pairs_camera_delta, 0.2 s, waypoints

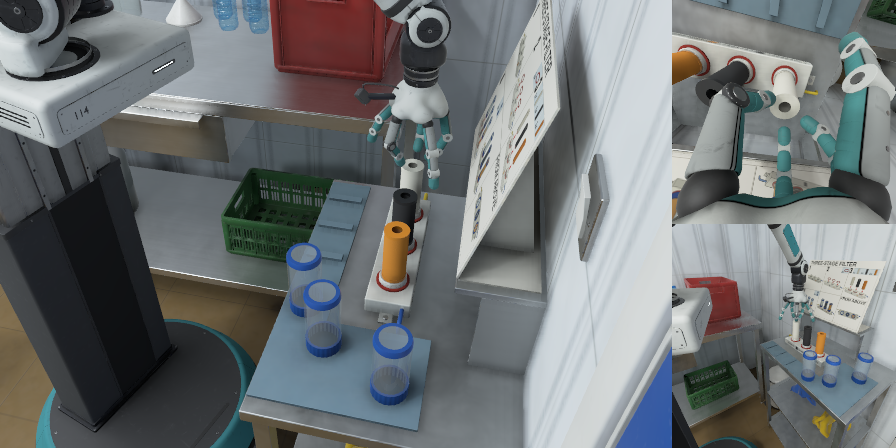R 144 -130 1123, 1 76 65, 83 -36 42, 42, tips 0 -29 147, 89 -29 145, 18 25 146, -16 22 147, -89 -29 145. Base. Camera 807, -1 -76 -65

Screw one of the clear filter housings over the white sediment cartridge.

position x=+0 y=-14 z=-12 rotation rx=+0.0 ry=-0.1 rz=+0.1 grip=+4 thumb thumb_x=+0 thumb_y=-2 thumb_z=+0 index index_x=+14 index_y=-4 index_z=-8 middle middle_x=+1 middle_y=+1 middle_z=+0 ring ring_x=-3 ring_y=+3 ring_z=+0 little little_x=-14 little_y=-5 little_z=-8 | base forward=+0 left=+0 turn_left=+0.0
